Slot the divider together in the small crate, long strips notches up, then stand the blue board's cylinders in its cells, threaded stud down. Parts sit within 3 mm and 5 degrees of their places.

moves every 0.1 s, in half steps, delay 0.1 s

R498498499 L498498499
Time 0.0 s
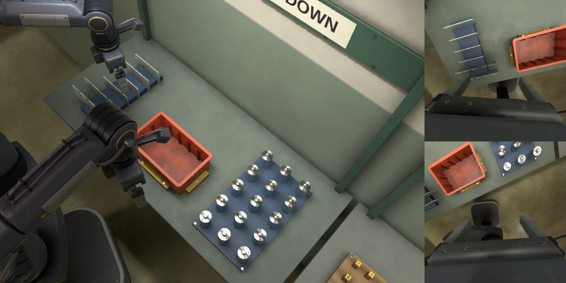C560 R464705337500600500545500411110e412655279 L442725428500600500545500411110e365658420

B502497503
B507489511
B515477522
B523466533
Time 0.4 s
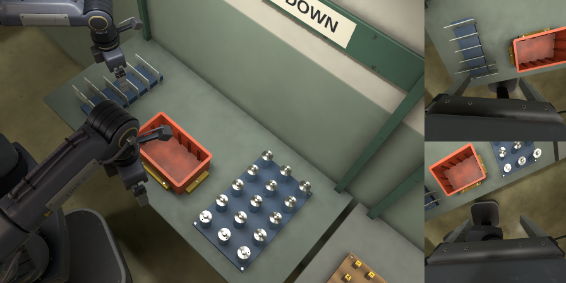C560 R468705339500600500548500412110e418655279 L443725428500600500548500412110e367658417

B529456543
B533450549
B536446553
R499500497 B537447553
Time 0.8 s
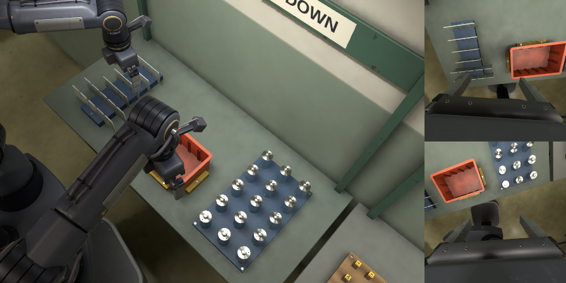C560 R485705342500600500557500418110e438655277 L451725428500600500557500418110e374658410

B536448553
B533453548
B528459541
B520469530
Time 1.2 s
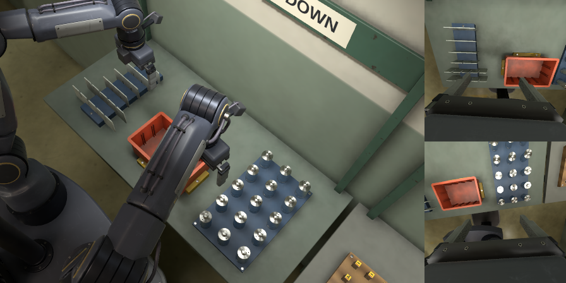C560 R508705350500600500569500428110e475655279 L460725430500600500570500428110e388658399

B513479520
B506491509
hold
hold
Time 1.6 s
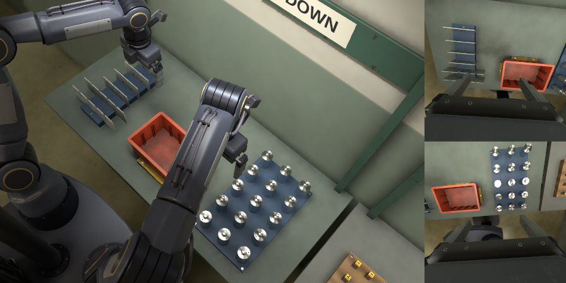C560 R513705352500600500572500431110e482655280 L462725430500600500572500431110e391658397

hold
hold
hold
hold
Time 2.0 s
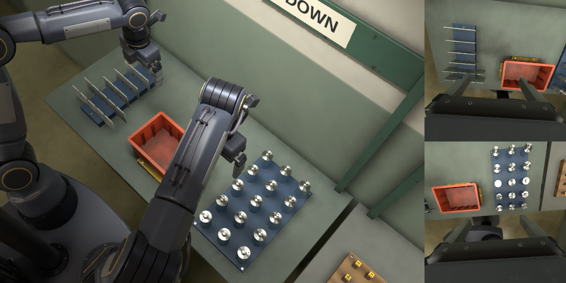C560 R512705353500600500572500431110e482655281 L462725430500600500572500431110e391658397

hold
E502506
E505519
E508532
E508531
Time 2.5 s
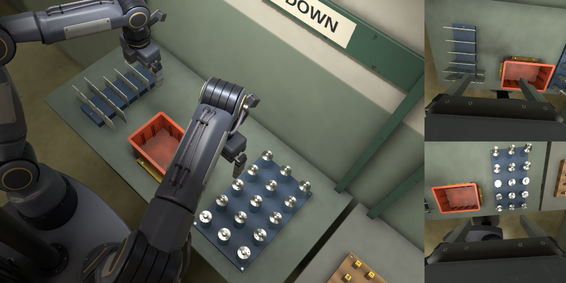C560 R512705353500600500572500431110e482655281 L462725430500600500572500431110e391658397

hold
hold
hold
hold
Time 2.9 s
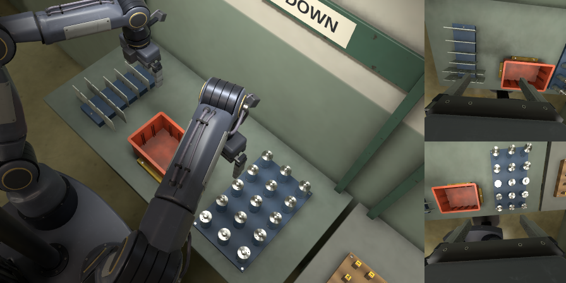C560 R512705353500600500572500431110e482655281 L462725430500600500572500431110e391658397

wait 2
R499500499500500500460 L499500499500500500460
R500502497500500500460 L493502498500504500460
R500504497500500500460 L487508498500510500460
R500508494500500500460 L476514501500520500460
R502512490500500500460 L469522502500528500460
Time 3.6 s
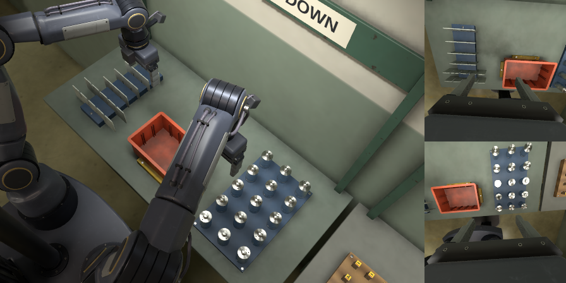C560 R513706352500600500572500431084e482655281 L460726430500600500569500427084e390658397

R505518487500500500473 L460528502500534500460
R507522485 L458530502500538500463
R509530483 L456532503500540500500
R510534482 L458532502500538500500
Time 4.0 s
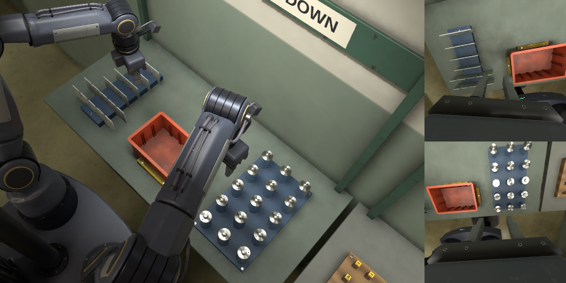C560 R514711349499600500572500431050e481655279 L451733431500600500545500411026e383657396

R512536480 L458532502500538500500
R515538478 L458530502500538500500
R513542476 L458530502500538500500
R513542476 L458530502500538500500
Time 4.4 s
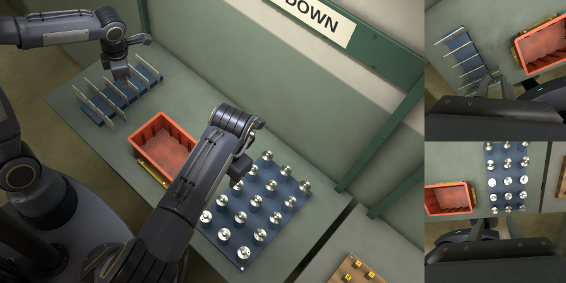C560 R517719345499600500572500431050e480655277 L443740432500600500519500402026e378657395

R512540478 L458532502501538499500
R513540476 L456532503501540499500
R513540476501500499500 L456530503500538500500
R512540478 L458530502500538500500
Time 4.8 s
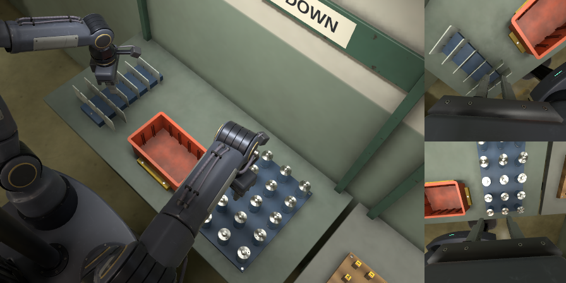C560 R520728341500600500572500431050e479655275 L434747433500600500491500400026e373656394

R512542478 L458532502500538500500
R513540479 L456532500500540500500
R513538479 L458530502500538500500
R512536480 L456530503500538500500
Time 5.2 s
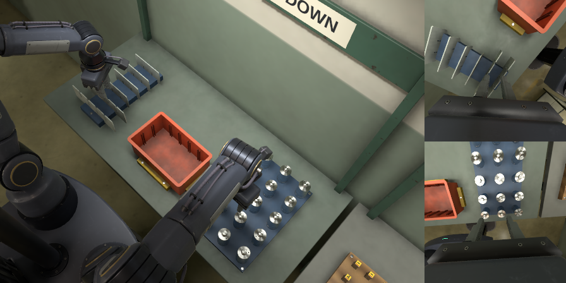C560 R523737337500600500572500431050e480655275 L426753433500600500464500407026e370656393

R510532482 L456532503501540501500
R507526485 L458532502501538501500
R506522486 L459530500500536500500
R504516490 L463526502500532500500
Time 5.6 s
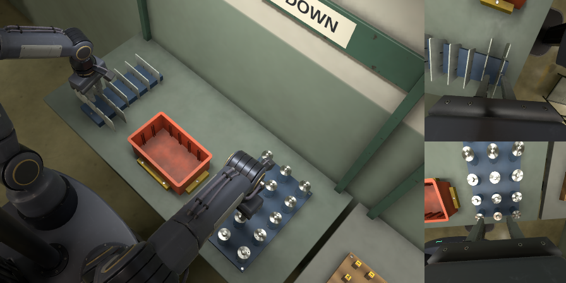C560 R525743334500600500572500431050e481655276 L417760434500600500441500419026e368656392

R503510492 L473518501500526500500
R502506496 L483512500500516500500
R500502497 L492504500
hold
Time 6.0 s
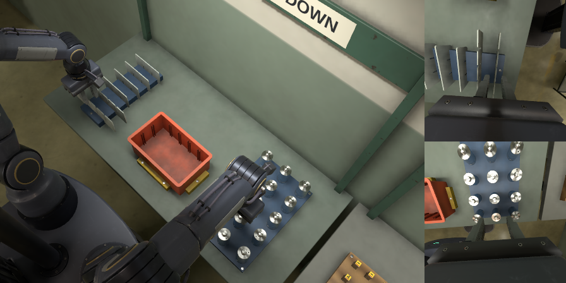C560 R526744333500600500572500431050e481655276 L413763434500600500431500428026e368656392

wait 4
R497498497 L497498497
hold
hold
hold
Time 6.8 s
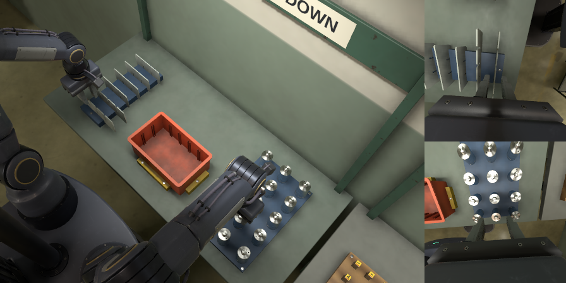C560 R526744333500600500572500431050e481655276 L413763434500600500431500428026e367656392

L497512500
L496528501500502500500
L493548501
R499498499 L494560500
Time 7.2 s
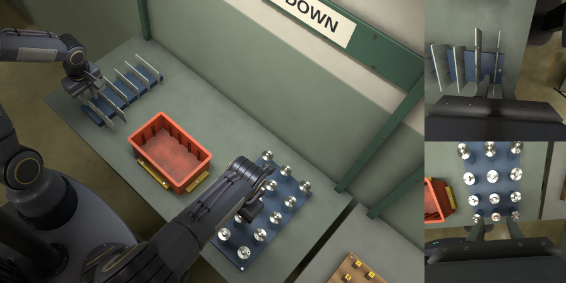C560 R526744333500600500572500431050e481655276 L413767435500600500430500428026e369657395

L497556500
L499540499501500499500
L499520499
hold
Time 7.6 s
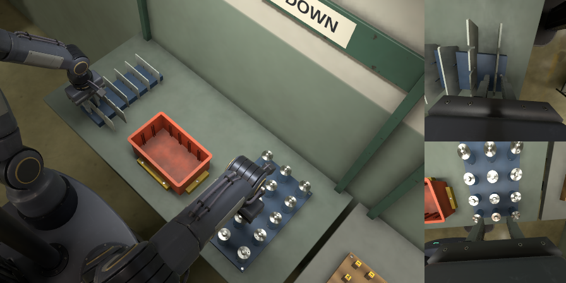C560 R526744333500600500572500431050e481655276 L412777435500600500430500428026e373660401

hold
L499498499500500500474
hold
hold
hold
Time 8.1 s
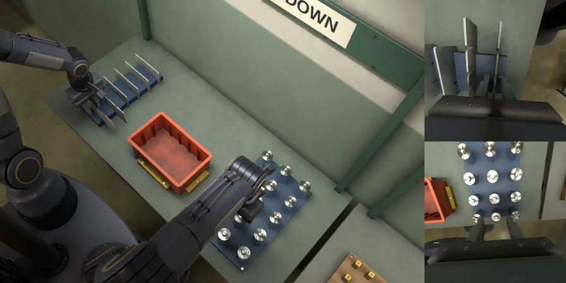C560 R526744333500600500572500431050e481655276 L412777435500600500430500428020e373660401

hold
hold
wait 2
L499486499
L500470497
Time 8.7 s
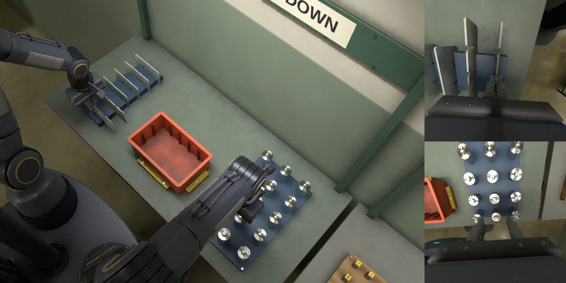C560 R526744333500600500572500431050e481655276 L412777435500600500430500428002e372660401

L504444496
L509424492
L519408488
L530406482
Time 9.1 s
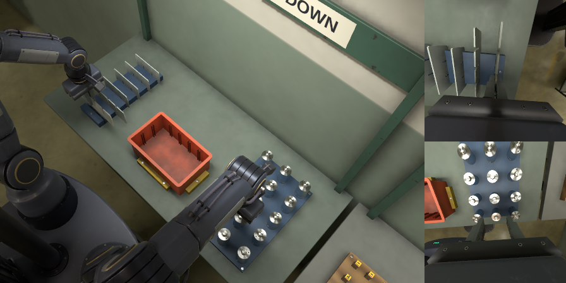C560 R526744333500600500572500431050e481655276 L413765434500600500430500428002e369657394

L550416472
L569434459
L583462451
L590484447
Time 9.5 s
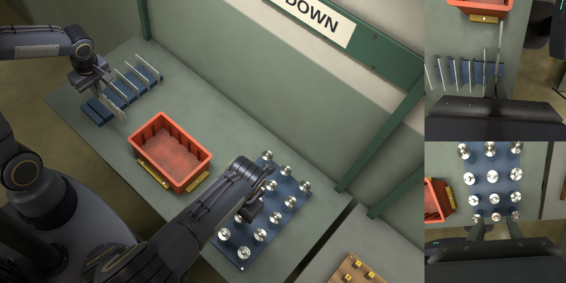C560 R526744333500600500572500431050e481655276 L427749426500600500430500428002e368655389

L593496447
L595498446
L596498444
L592498446
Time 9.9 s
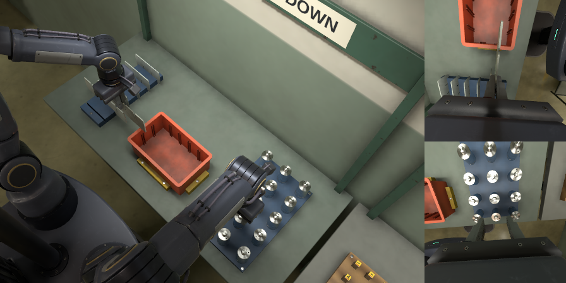C560 R526744333500600500572500431050e481655276 L447748415500600500430500428002e379657396

L592498446
L593498447
L595496446
L593500447
